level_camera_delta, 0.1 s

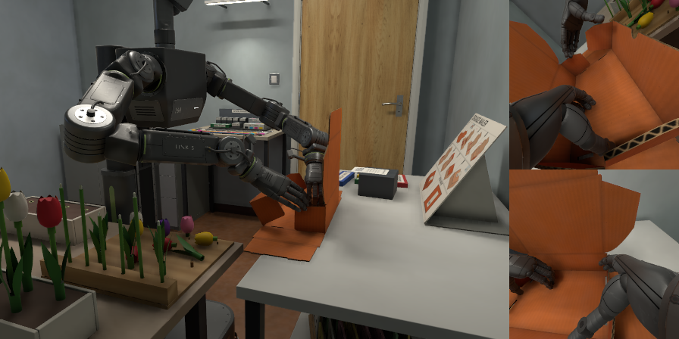R 78 282 910, 31 71 63, 84 10 -53, 81, tips 13 -24 95, 18 103 96, 3 103 97, -10 105 93, -24 100 76. L 168 348 1058, 0 100 -2, 8 2 100, 69, tips 15 2 104, 18 -80 106, 5 -79 105, -10 -81 102, -23 -82 89. Base. Camera 413, 0 23 97, 100 0 0

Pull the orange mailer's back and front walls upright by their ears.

R499501501500497500500t500501500i500500500m495503499r502496502l500500500 L503490497500500501499t502498500i500500500m499497501r500500500l500500500 B500500500
